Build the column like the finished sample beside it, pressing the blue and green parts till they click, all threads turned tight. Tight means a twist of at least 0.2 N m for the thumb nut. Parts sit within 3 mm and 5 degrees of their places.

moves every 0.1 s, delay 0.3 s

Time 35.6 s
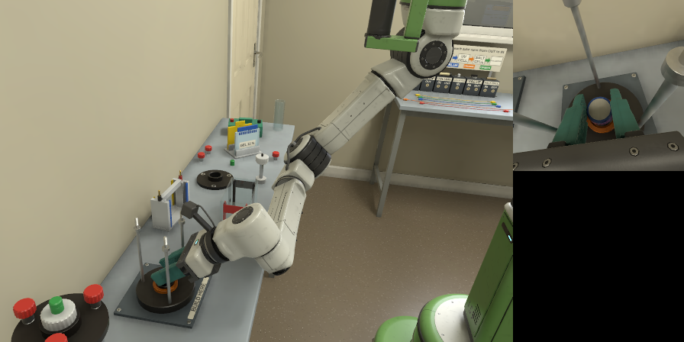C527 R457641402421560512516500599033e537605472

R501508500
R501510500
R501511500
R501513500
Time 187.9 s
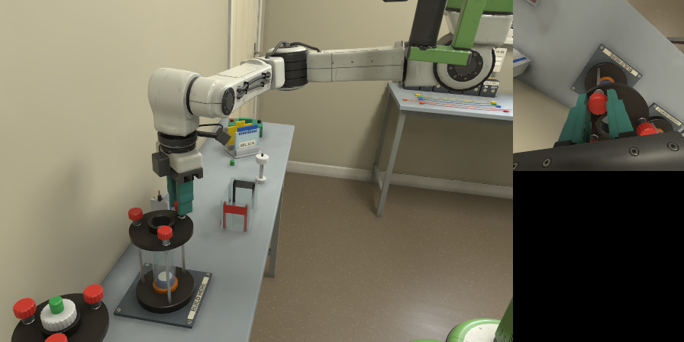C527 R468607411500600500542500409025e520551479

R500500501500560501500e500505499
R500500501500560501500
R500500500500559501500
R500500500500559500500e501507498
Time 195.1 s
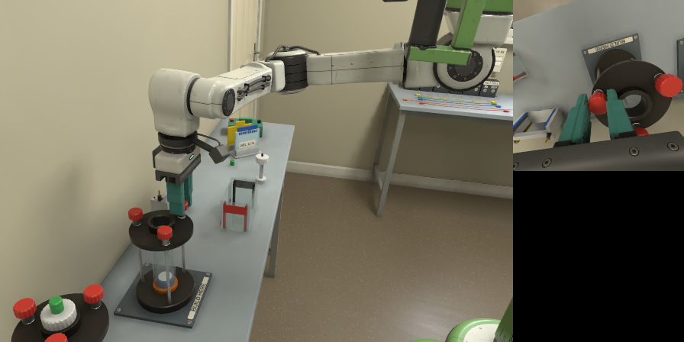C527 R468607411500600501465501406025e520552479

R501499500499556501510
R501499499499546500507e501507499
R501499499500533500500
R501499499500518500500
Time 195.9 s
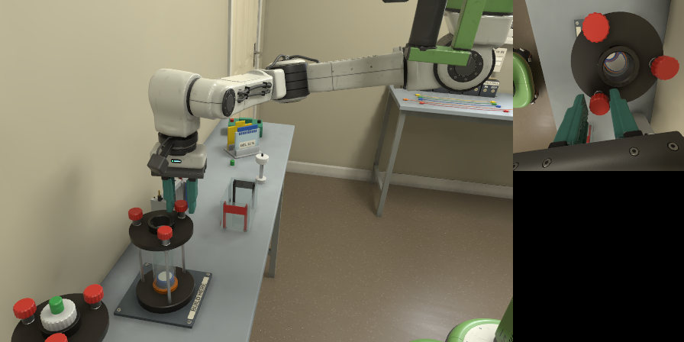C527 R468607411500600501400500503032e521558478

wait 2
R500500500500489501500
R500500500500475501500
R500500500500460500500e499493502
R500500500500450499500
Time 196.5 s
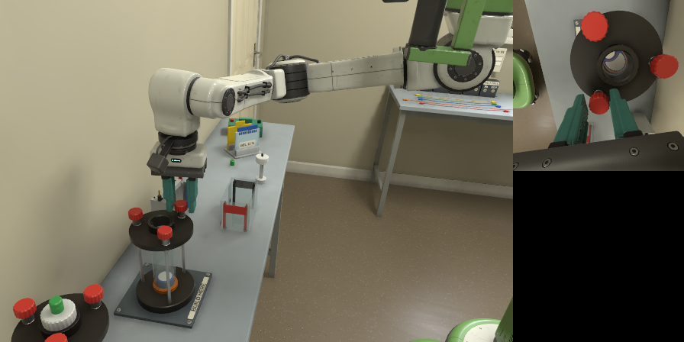C527 R468607411500600500400500501032e521558478

R500499500500445500500e499490503
R500499500500443500500
R500499500501443500500
R500500500501443500500e499493501
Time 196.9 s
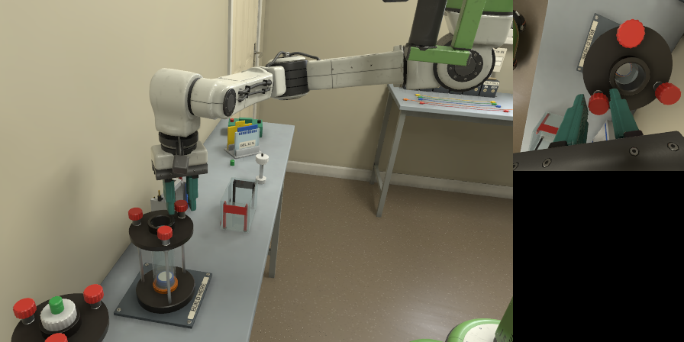C527 R468607411500600500417500444032e521555479

R501500499500443500500
R500499500500443500500e498492500
R500500500501443500500
R500500500501443500500
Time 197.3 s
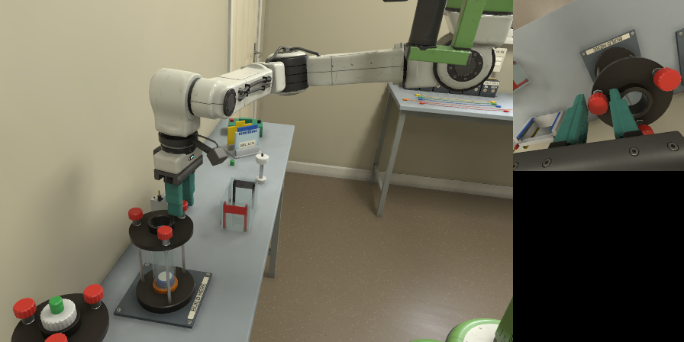C527 R468607411499600500485500401032e520552479

R501500500500442499500e499494500
R500499500500442500500
R500499500500443500500
R501500500501443500500e499493500
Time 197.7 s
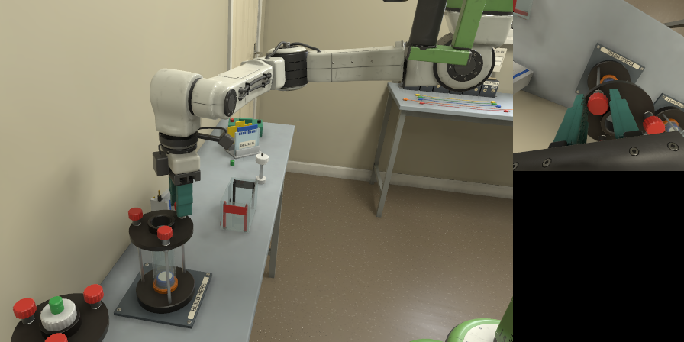C527 R468608411500600500563501422032e520550480

R500500500501443500500
R500499500500443500500
R500499500500443500500e500496501
R500499500501443500500
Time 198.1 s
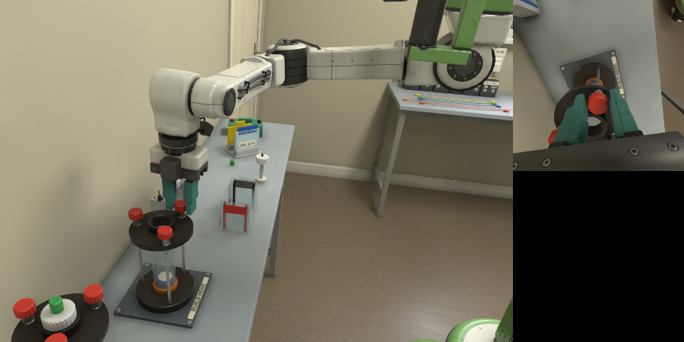C527 R468607411500600500600500494032e520547480

R501499500501443500500
R501501500500443500500e500495502
R500500501500443500500
R500499500500443500500
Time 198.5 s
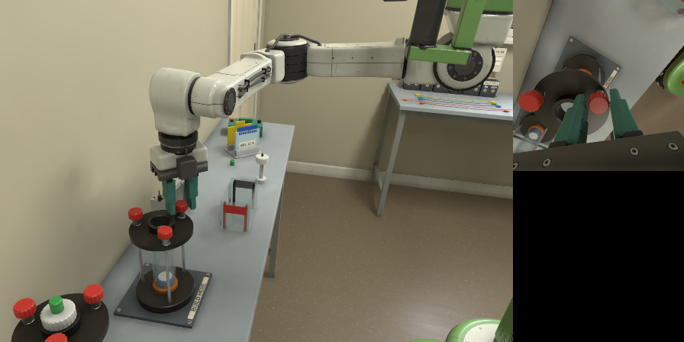C527 R468607411500600500572500569032e520546480

R500499500501443500500e499497498
R500500500501445500490
R500499500500454500500
R501500500500468500500
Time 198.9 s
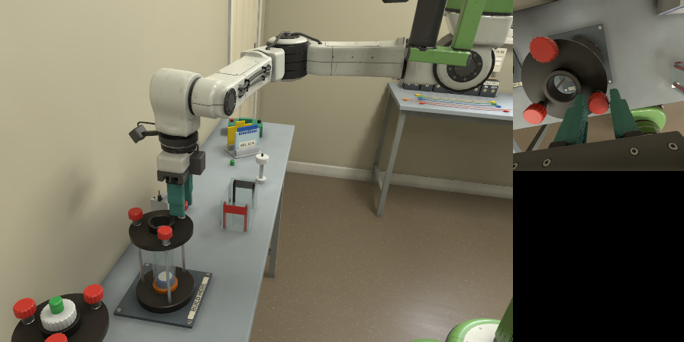C527 R468607411500600500508500600032e520545480

R500499500500493500500e501497502
R501499499500517500500
R501499499500538500500
R501499499499551500496e500502500
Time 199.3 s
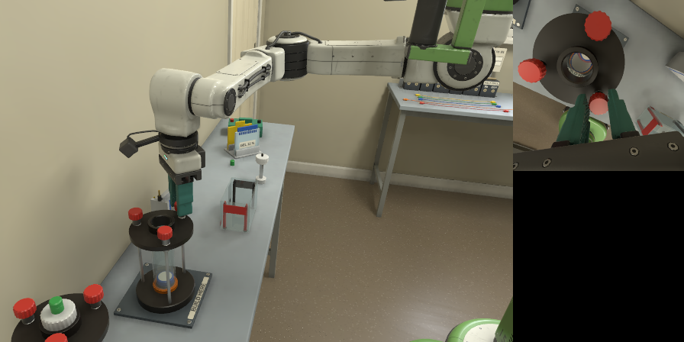C527 R468607411499600500444499583025e519544480

R501499499499557500500
R500499499499558500500e501502501
R500499499499558500500
R500499499499557500500e500502500
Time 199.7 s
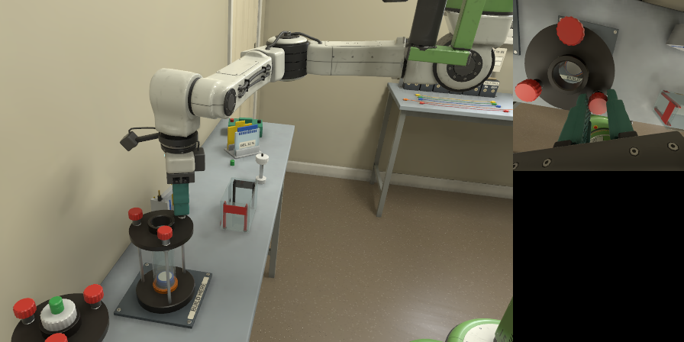C527 R468607411500600500488500599025e519544480

R501499499499557501500
R501499499499557501500
R501499499499557500500e501504501
R501499499499557500500
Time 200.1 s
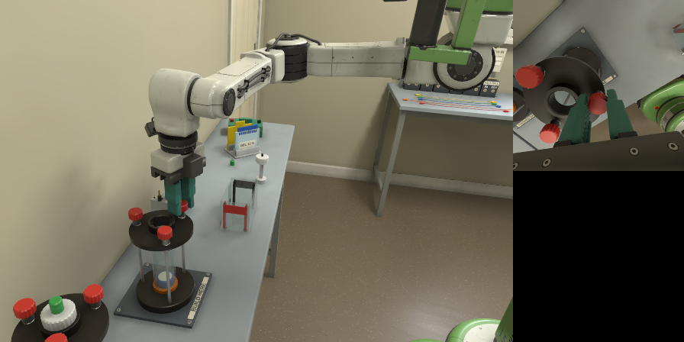C527 R468607411500600501565500576025e520546480

R501499499499557500500e500502500
R501499499499557501500
R501499499499557501500
R501499499499557500500e500505499
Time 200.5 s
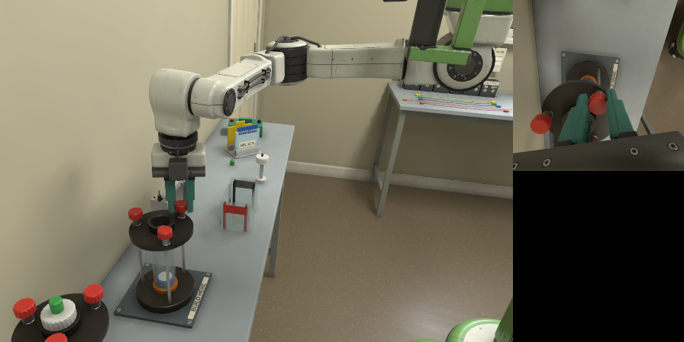C527 R468607411500600501600500503025e520547480

R501499500499557500500
R501499499499558500500e500504499
R501499499499558500500
R501499499499557500500e501506500
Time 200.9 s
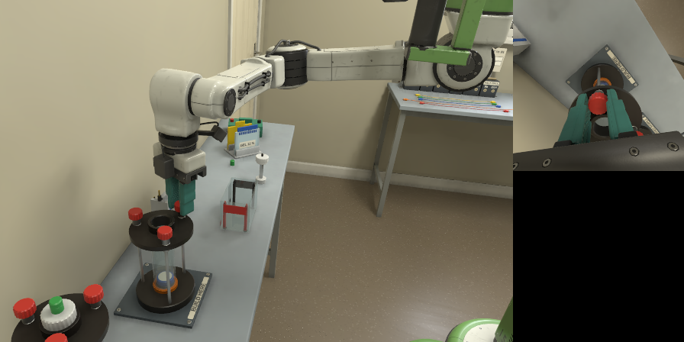C527 R468607411500600500563501422025e520550480

R501499499499557500500
R501499499499557500500e501505500
R501499499499557500500
R501499499499557501500
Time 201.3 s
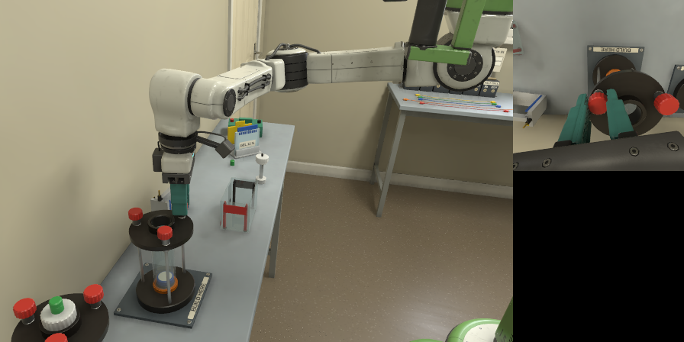C527 R468608411500600501484501401025e520552479

R501499499499557501500e501509499
R501499499499555501510
R501499499499546501507e501505500
R501499499499533501500
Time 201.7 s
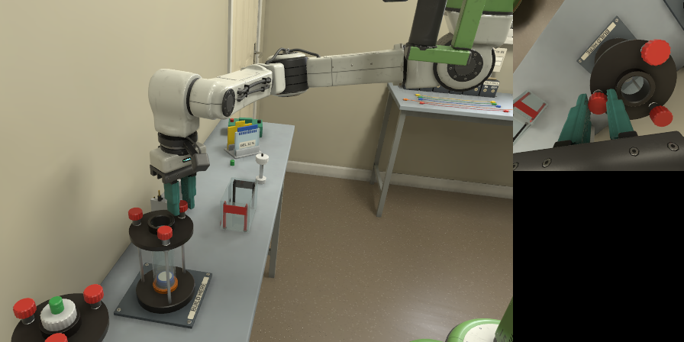C527 R468608411500600501417500445025e521555478

R500499499499518500500
R500499500
hold
R501500501500500501500
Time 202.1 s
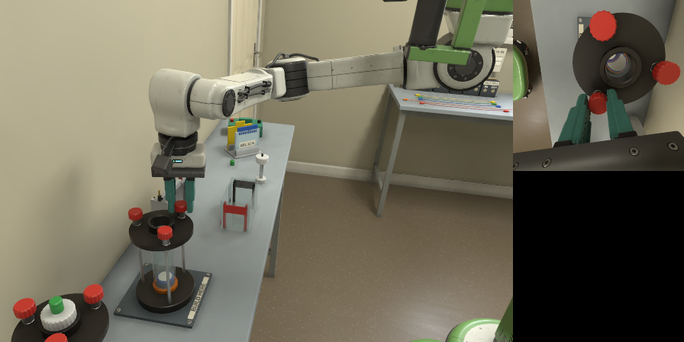C527 R468607411500600500400500500032e521557478

R500500500
hold
hold
hold
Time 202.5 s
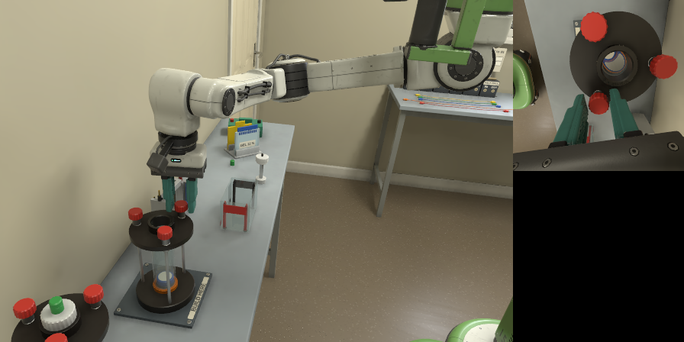C527 R468607411499600500400499503032e521557478

R501499500500488500500
R501499500500475500500
R500499500500461499500e499493501
R500500500500450499500
R500500500501444500500e499491502
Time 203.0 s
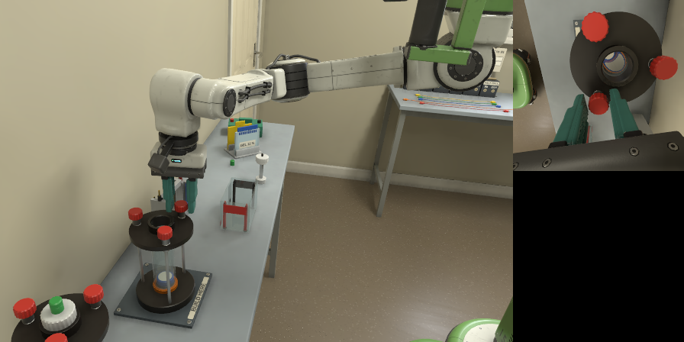C527 R468607411499600500400499492032e521557478

R501500500501443500500
R500499500500443500500e499491502
R500499500500443500500
R500499500500443500500
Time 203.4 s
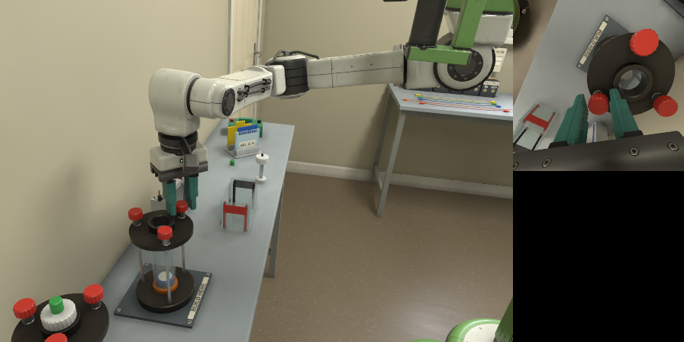C527 R468607411500600500431500428032e520554479

R501500500500442500500e499492502
R500500500500443500500
R500499500501443500500
R500499500501443500500e499495499
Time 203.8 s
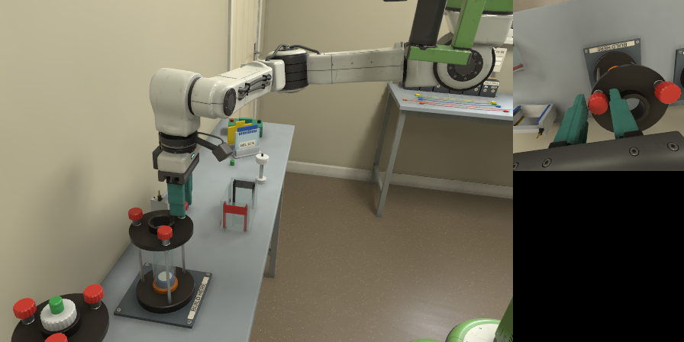C527 R468607411500600500506500400032e520551480

R501499500500443500500
R501500500500443500500e500494502
R500500500500443500500
R500499500501443500500
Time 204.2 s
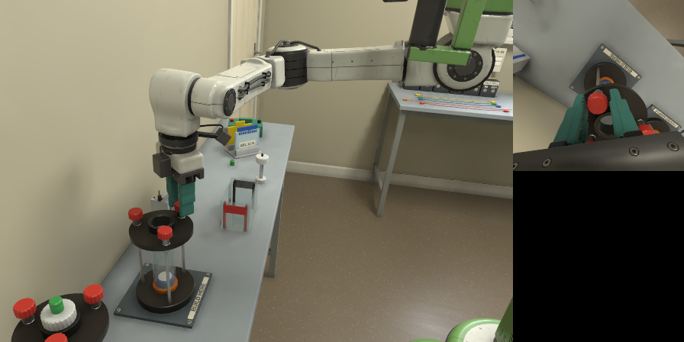C527 R468607411500600500578500437032e520549480

R500499500501443500500e500496500
R500500500500442500500
R500500500500443500500e500496501
R500500500500443500500
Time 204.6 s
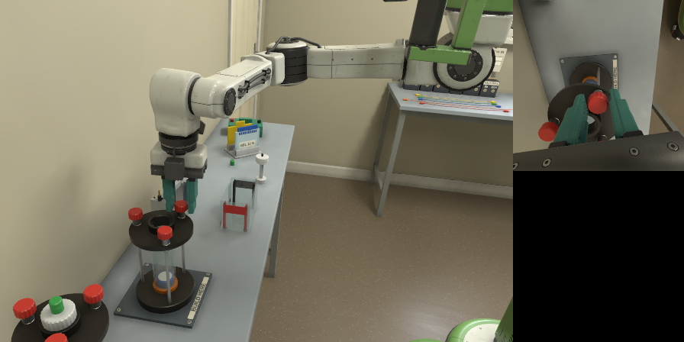C527 R468607411500600500599500514032e520547480

R501499500501443500500e499494499
R501499500500443500500
R500499500500443500500
R500500500500443500500e499496499
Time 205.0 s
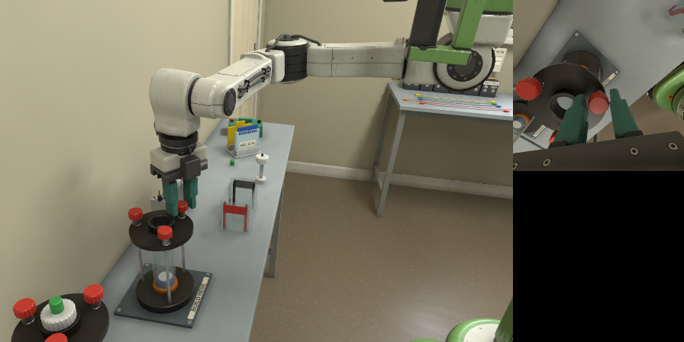C527 R468607411500600500556500583032e520545480

R500500500500444500490
R500499500500454500500
R500500500500469500500
R500500500500493500500
